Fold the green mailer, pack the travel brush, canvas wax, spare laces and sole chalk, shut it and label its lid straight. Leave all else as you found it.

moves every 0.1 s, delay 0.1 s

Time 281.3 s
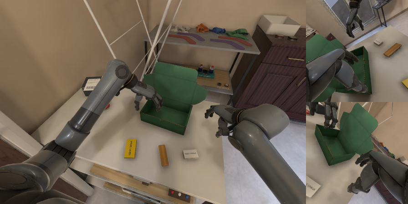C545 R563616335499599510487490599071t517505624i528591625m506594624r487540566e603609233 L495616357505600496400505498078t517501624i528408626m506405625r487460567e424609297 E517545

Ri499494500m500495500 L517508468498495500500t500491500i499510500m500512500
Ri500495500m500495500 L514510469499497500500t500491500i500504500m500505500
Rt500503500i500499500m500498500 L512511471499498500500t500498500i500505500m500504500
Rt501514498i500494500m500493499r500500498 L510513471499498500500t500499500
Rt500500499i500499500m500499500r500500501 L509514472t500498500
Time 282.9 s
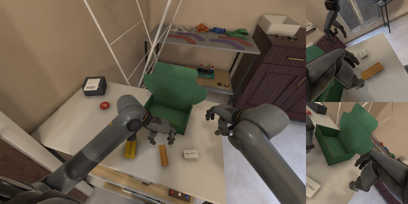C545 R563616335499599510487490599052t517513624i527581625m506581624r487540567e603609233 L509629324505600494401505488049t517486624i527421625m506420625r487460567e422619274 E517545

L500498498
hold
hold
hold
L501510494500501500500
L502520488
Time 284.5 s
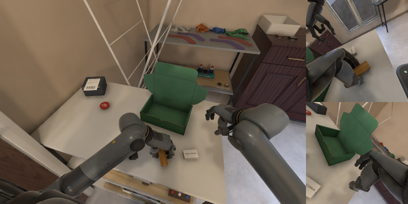C545 R563616335499599510487490599052t517513624i527581625m506581624r487540567e603609233 L510643315505600494401504490030t517477624i526430625m506430625r487460567e418620264 E517545

Lt500497500i499505500m500505500r500500499
Lt500501500i500501500m500499500r500500501
Lt501494499i500503499m500502499r500500501
Lt501485497i500505498m500504498r500500497
Lt502481495i499508498m500507498r500500497
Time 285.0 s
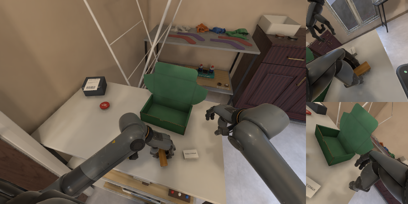C545 R563616335499599510487490599052t517513624i527581625m506581624r487540567e603609233 L510643315505600494401504490026t517476623i525432625m506432624r487460566e418620264 E517545

Lm500507498r500500497
Li499510498m500509498r500500497
Lm500509497
Lr500500497
L500497501r500500497
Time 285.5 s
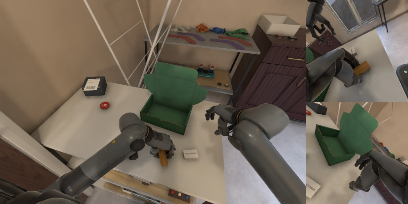C545 R563616335499599510487490599052t517513624i527581625m506581624r487540567e603609233 L510643315505600494401504490024t517474623i525432625m506433624r487460561e418620264 E517545

L499484510
L498470519500501500500r500499498e508500522
L499463525500502500500
L502463528500503500500
L506468534500507500500r500499499
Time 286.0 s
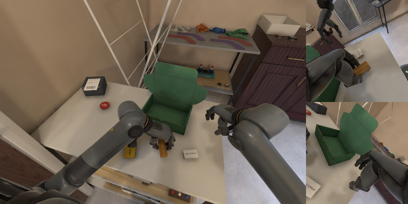C545 R563616335499599510487490599052t517513624i527581625m506581624r487540567e603609233 L510630324505600494400505492024t517474623i525433625m506433624r487459558e423619277 E517545

L510473540500511500500
L514478545500513500500
L515483548500514499500
L514489549500513499500e529476542
L512495549500512500500e529475537
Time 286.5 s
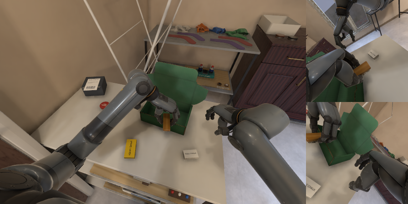C545 R563616335499599510487490599052t517513624i527581625m506581624r487540567e603609233 L516618347504600492401505514024t517474623i525433625m506433624r487458557e436608303 E517545

L511502549501512500500
L510511546501510499500
L507525532501507499500
L503538517501504500500
L500543507
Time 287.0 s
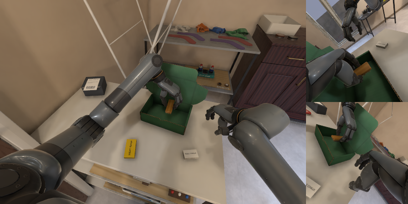C545 R563616335499599510487490599052t517513624i527581625m506581624r487540567e603609233 L521624369503600491405506532024t517474623i525433625m506433624r487458557e448597314 E517545

L500543501
L499534499
L499523499t501487497i499507498m500506498r500499499
L500512499t500496499i500502499m500502499r500500499
Lt500501500i500499500m500499500r500501500
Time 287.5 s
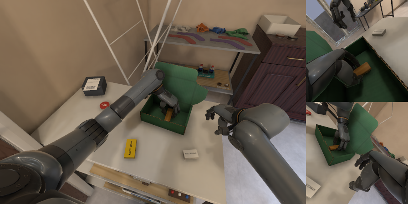C545 R563616335499599510487490599052t517513624i527581625m506581624r487540567e603609234 L521641370503600492406505533024t517474623i525433625m506433624r486457557e449600312 E517545

Lt500501500i500499500m500499500r500501501
Lt500501500i500498500m500498500
Lt500502500i500498500m500498500
Lt500505500i501494500m500495500r500500501
Lt500506500m500495500r500501505
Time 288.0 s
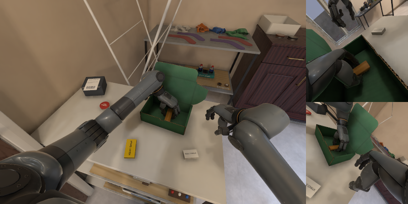C545 R563616335499599510487490599052t517513624i527581625m506581624r487540567e603609233 L521642370503600492406505532030t517476623i526430625m506430624r487458557e449601312 E517545

Lt500507500i500497500r500502506
Lr500501506
Lt500504501r500500505
Lt500503501
Lr500500502
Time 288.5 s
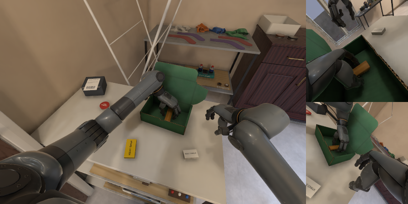C545 R563616335499599510487490599052t517513624i527581625m506581624r487540567e603609233 L521642370503600492406505532040t517483623i526426625m506426624r487460565e449601312 E517545

hold
Lt500501500
L499498500
L499481500
L499463501t500498500
L500454501
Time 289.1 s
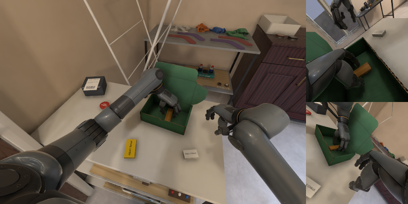C545 R563616335499600510487490599052t517513624i527581625m506581624r487540567e603609233 L521634370503600493405505532041t517484624i526426625m506425624r487460566e448599313 E517545

L498455500500499500500t500501500i500496500m500496500
L487460504500494500500t500508500i501490500m500490500
L474470507500489500500t500514500i501485500m500485500
L465483508500485500500t500514500i501487500m500487500
L461494509500483501500t500509500
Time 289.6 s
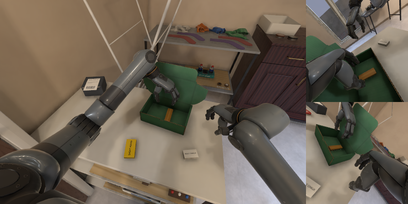C545 R563616335499599510487490599052t517513624i527581625m506581624r487540567e603609233 L513616372504600494402505521061t517492624i527414625m506414624r487460566e443596315 E517545

L460499510500483501500
L461500510500483500500
L461500509501483500500
L460501509501483501500
L460501509500483501500
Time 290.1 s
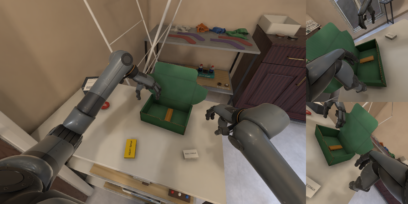C545 R563616335499599510487490599052t517513624i527581625m506581624r487540567e603609233 L490615378505600497401504485072t517498624i528409625m506409624r487460566e426601306 E517545

L459502509500483501500
L459504509501483500500
L457506509501482501500
L457508509501483501500e487506483
L455510509501483501500
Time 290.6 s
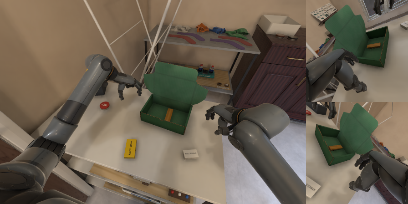C545 R563616335499599510487490599052t517513624i527581625m506581624r487540567e603609233 L466618383505600499411504454072t517498624i528409625m506409624r487460566e416604297 E517545

L455512508500483500500
L454513508500483500500
L453515508501483501500
L454515508501484501500
L454515507501484501500
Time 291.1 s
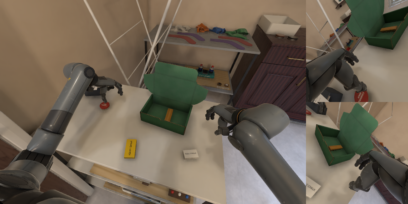C545 R563616335499599510487490599052t517513624i527581625m506581624r487540567e603609233 L441625387504600502430504429072t517498624i528409625m506409624r487460566e410606288 E517545

L457514507501485501500
L473509504501490501500
hold
L500500500
hold
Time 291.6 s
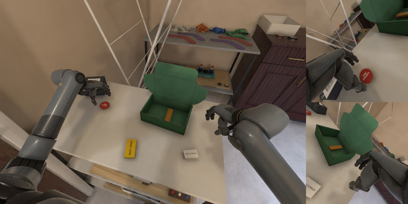C545 R563616335499599510487490599052t517513624i527581625m506581624r487540567e603609233 L429629389503600503442504419072t517498624i528409625m506409624r487460566e408607284 E517545

L501502500
L501514500
L502527500t500498500i500503500m500503500
L502532500t500496500i500505500m500505500
L501527500t500493500m500505500
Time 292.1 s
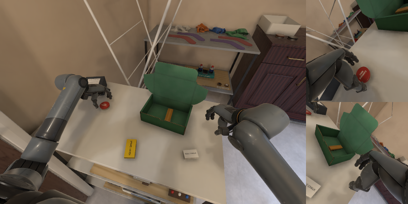C545 R563616335499599510487490599052t517513624i527581625m506581624r487540567e603609233 L429637389503600503442504419070t517497624i527410625m506410624r487460566e409608283 E517545

L500517499t500496500i500505500m500505500
L500507499500500500500t500496500i500505500m500505500
Lt500496500m500504500
Li500503500
Lt500496500i500504500m500504500
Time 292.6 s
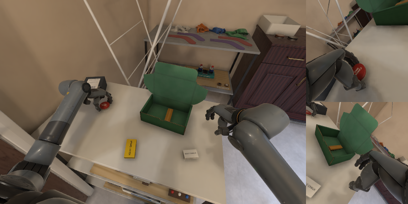C545 R563616335499599510487490599052t517513624i527581625m506581624r487540567e603609234 L429643389503600503442504419057t517492624i527418625m506418624r487460566e410610282 E517545

Lt500496500i500505500m500505500
Lt500496500i500505500
Lt500495500i500505500m500505500
Lt501500500i500501500m500505500
Li500499500m500501500
Lt501492500i500503500m500501500r500500499
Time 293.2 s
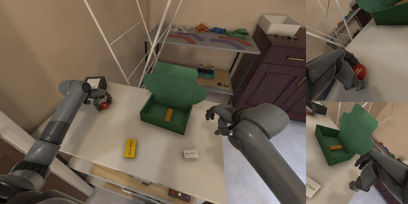C545 R563616335499599510487490599052t517513624i527581625m506581624r487540567e603609233 L429643389502600503442504419052t517492624i526422625m506424625r487460566e410609282 E517545

Lt501484499i499507499m500504499r500500497
Lt501478498i499510499m500507498
Lt501480498m500508498r500500497
Lt501480497i499511498m500510497r500500497
Lm500510498
Lr500500497
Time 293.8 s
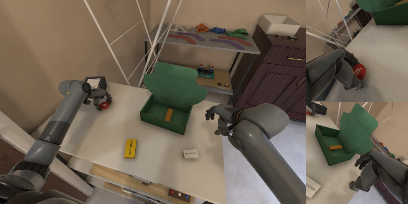C545 R563616335499599510487490599052t517513624i527581625m506581624r487540567e603609233 L429643389503600503442504419048t516489623i526424625m506425624r487460562e410610282 E517545

L500498500r500500497
L500483500
L502466501t502480498r500499498
L510458499500501500500
L519461495500502500500
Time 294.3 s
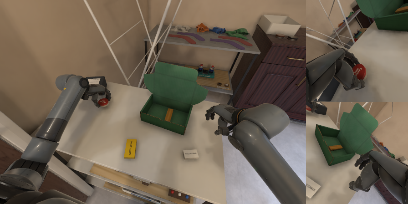C545 R563616335499599510487490599052t517513624i527581625m506581624r487540567e603609233 L431631389503600503441504419048t516489623i526424625m506425625r487459558e409607284 E517545

L533472492500502500500r500499499
L543484490500503500500e511506504
L548490488500503500500
L550491488500503500500
L549491488500504499500
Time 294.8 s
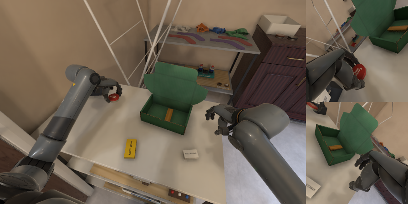C545 R563616335499600510487490599052t517513624i527581625m506581624r487540567e603609233 L454622384502600503437504422048t516489623i526424625m506425625r487458557e413609286 E517545

L549491488499504499500
L549492488499504500500
L549492488500504500500
L550493488500503499500
L549495488500503499500
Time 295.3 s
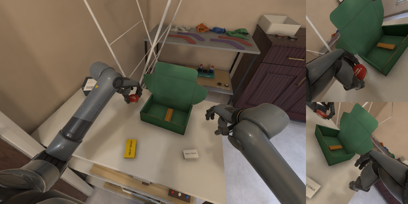C545 R563616335499599510487490599052t517513624i527581625m506581624r487540567e603609233 L481617377503600502432504427048t516489623i526424625m506425625r487458557e421611291 E517545

L549496488500504500500
L550497488500504500500
L549499488500503500500
L550501487500503499500e527503508
L550501487500504499500e529502507
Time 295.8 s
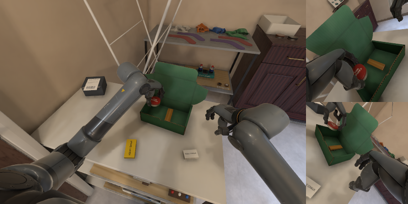C545 R563616335499599510487490599052t517513624i527581625m506581624r487540567e603609233 L508617371504600502428504431048t516489623i526424625m506425625r487458557e434612297 E517545

L549501487501504500500
L547505488501503500500
L543512489500503499500
L530525492
L515537496
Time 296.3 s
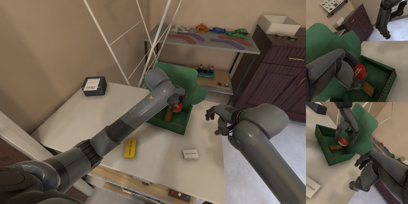C545 R563616335499599510487490599052t517513624i527581625m506581624r487540567e603609233 L531623365504600502424504435048t516489623i526424625m506425625r487458557e446612299 E517545

L504542498
R499500500 L500540499
L499532499
L500522499t502485499i499508499m500507498r500499499
L500510500t501495500i500503500m500502500r500500499
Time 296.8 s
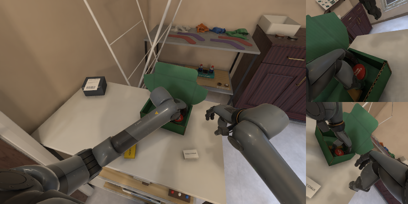C545 R563616335499599510487490599052t517513624i527581625m506581624r487540567e603609233 L533641364504600502424505435048t516489623i526424625m506425625r487458557e445616293 E517545

L500504500t500501500i500499500m500499500r500501500
Li500499500r500501501
Lt500501500i500498500m500498500
Lt500502500i500498500m500498500
Lt500505500i501493500m500492500r500500501
Lt500507500i501491500m500490500r500501505
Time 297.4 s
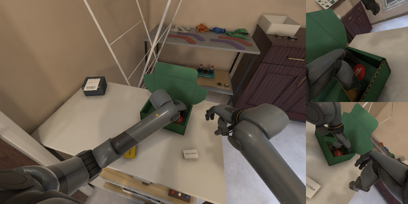C545 R563616335499599510487490599052t517513624i527581625m506581624r487540567e603609233 L533642364504600502424505435053t516492623i526421625m506422625r487458557e445616293 E517545

Lt501507500m500492500r500501505
Lt501503500r500501506
Lt500498500i500499500r500500505
Lt500496500r500500504
Lt500496500
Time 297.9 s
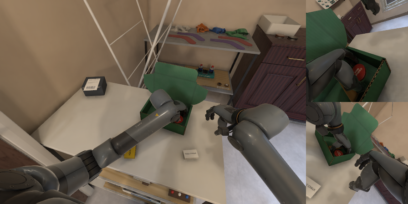C545 R563616335499599510487490599052t517513624i527581625m506581624r487540567e603609233 L533642364504600502424505435068t517497623i527413625m506413625r487460565e445616293 E517545

Lt500497500
hold
L500497500
L500480500
L499461501
L499452500500501501500
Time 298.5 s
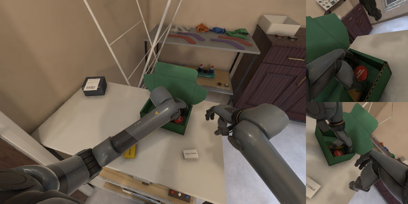C545 R563616335499599510487490599052t517513624i527581625m506581624r487540567e603609233 L532634365504600502424505435064t517494623i527413625m506413625r487459567e445615295 E517545

L496454498500502501500t500499500i500502500m500501500
L484461494499506500500t500495500i500501500m500502500
L471471488498512499500t500499500i500501500m500501500
L462485484498515499500
L456495482497517499500
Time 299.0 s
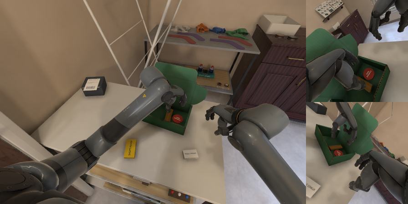C545 R563616335499599510487490599052t517513624i527581625m506581624r487540567e603609233 L522616360505600500415505448061t517492623i527414625m506414625r487459567e438612298 E517545

L454501481497518499500
R499501498 L455502480497518499500
R494506491499501500500 L456505479497517500500
R488512483499502500500 L457508478497516500500e475502479
R485515479499502500500 L460511477497515499500e478503476
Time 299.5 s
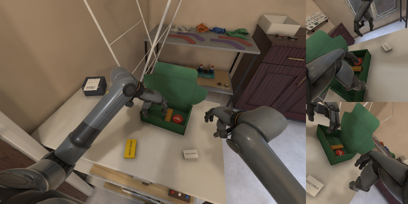C545 R560619331499600509489491599052t517513624i527581625m506581624r487540567e602610230 L498617348506600494403504477062t517492623i527414625m506414625r487459567e422613288 E517545

R484516479498502500500 L462514476497513499500e478502475
R484516479498502500500 L465517476497511500500e480502473
R485516479498502499500 L467519476498510500500
R485515479498502499500 L469519476498510500500
R485515480498502500500 L471518477498509500500
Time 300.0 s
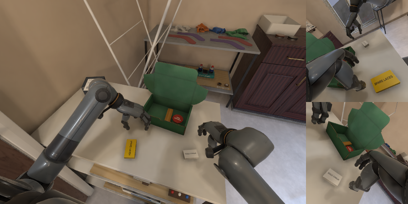C545 R552627319500600506493494600052t517513624i527581625m506581624r487540567e598614221 L479626335505599490400505498062t517492623i527414625m506414625r487459567e411614273 E517545

R491509488 L481511486
R497503496 L493504495499502500500
hold
hold
hold
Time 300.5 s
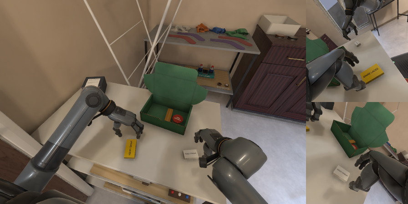C545 R549630316500600505494495600052t517513624i527581625m506581624r487540567e597615219 L474629331505599488400505503062t517492623i527414625m506414625r487459567e408613268 E517545

hold
hold
L500501500
hold
hold
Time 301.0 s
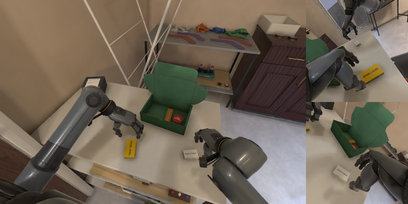C545 R549630316500600505493495600052t517513624i527581625m506581624r487540567e597615219 L474629331505599488400505503062t517492623i527414625m506414625r487459567e409613268 E517545

hold
R493510500 L499510494
R487520500 L498520488
R485523500500499500500 L498522487
R486521499t500503500i500497500m500497500 L498520488t500497500i500502500m500503500
R488519499t500505500i500495500m500495500 L499519489t500495500i500504500m500505500
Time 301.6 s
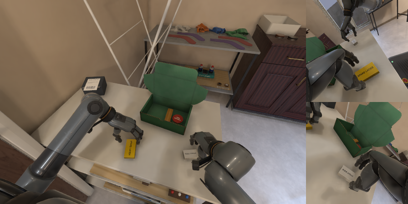C545 R544638316500600505493495600052t517513624i527581625m506581624r487540567e594617218 L474636327505599488400505503062t517492623i527414625m506414625r487459567e408614261 E517545

R490517500t500505500 L499516490t500495500i499507500m500505500
R494511500t500504500i500495500m500495500 L500510493t500495500i500504500m500505500
R497505500t500504500i500495500m500495500 L500505497t500496500i500505500m500505500
Rt500504500m500495500 Lt500496500i500505500m500505500
Rt500504500i500497500m500497500 Lt500501500i500501500m500501500
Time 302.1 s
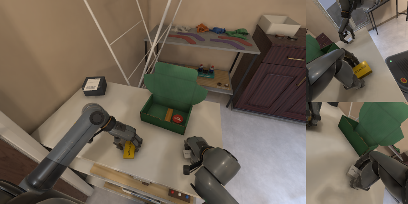C545 R541644316500600505493495600039t516518624i526573625m506573624r487540567e592618217 L473643323505599488400505503047t517486623i526421625m506421625r487459567e407614256 E517545

R500501500t500502500m500499500 Lt500496499i500502499m500503499r500500499
Rt501508498i500496499m500496499r500500498 Lt500499500i500503500m500503500r500501500
Rt501515497i499492499m500493498r500500497 Lt500496500i500505500m500505500
Rt502519496i499491498m500491498 Lt500501500m500499500r500500501
Rt501517496i499491498r500500497 Lt500493499i500501499m500502499r500499500
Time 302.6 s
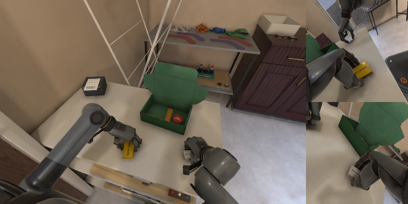C545 R541644316500600505493495600031t517523623i526569625m506570624r487540564e592618217 L473643323505599488400505503042t517484623i526425625m506425625r487460567e407614256 E517545

Rt501517496i499490498m500491498r500500497 Lt501486498i500504499m500505498r500500497
Rr500500497 Lt502480497i500507499m500509498r500500497
Rr500500497 Lr500500497
Rt502518496m500492497r500500497 Lt501482497i499510499m500510498r500500497
Lr500500497
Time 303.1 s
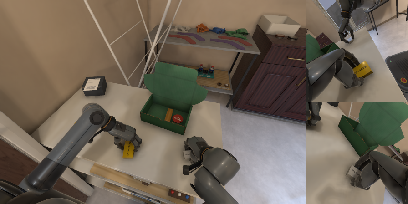C545 R541644316500600505493495600030t517523623i526569625m506569624r487540560e592618217 L473643323505599488400505503039t517481623i526425625m506425624r487460563e407614256 E517545

Rr500501498 Li499510498r500500497
Lr500500497
hold
Rr500501499 Lt502482496r500499497
L501500500
hold
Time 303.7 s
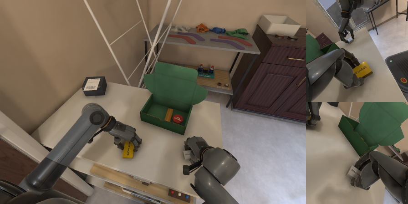C545 R541644316500600505493495600030t517523623i526569625m506569624r487542557e592618217 L473643323505599488400505503039t516482623i526426625m506426625r487459558e407614256 E517545

Rr500501499 Lr500499499
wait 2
L500484510e504501513
L501467521500499500500
L504462526500496501500
L507464527499493501500
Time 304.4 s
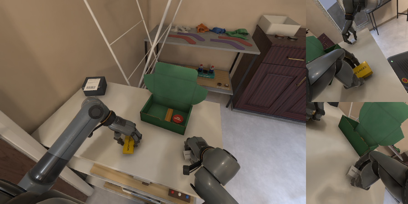C545 R541644316500600505493495600030t517523623i526569625m506569624r486543557e592618217 L474634329505599489400505501039t516482623i526426625m506426625r487458557e409614266 E517545

L512471526500488500500
L517480524500483500500
L519486522500481500500
L519489520500481500500
L519491519501481500500
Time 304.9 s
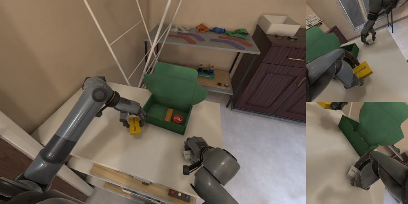C545 R541644316500600505493495600030t517523623i526569625m506569624r486543557e592618217 L482621343507599489404504474039t516482623i526426625m506426625r487458557e414614277 E517545

L519492520501481500500e515504510
L519493521501481500500e517504512
L519495522500481500500
L519496524500481500500
L520497526501481500500
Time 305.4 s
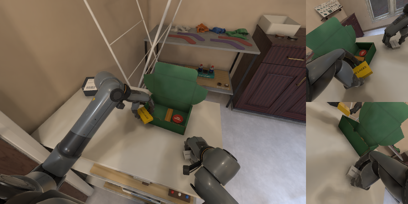C545 R541644316500600505493495600030t517523623i526569625m506569624r486543557e592618217 L492617354510599492419504442039t516482623i526426625m506426625r487458557e422615285 E517545

L520499527501481500500
L519501528501481500500
L519505529501481501500
L519510528500482501500
L515523522500486500500
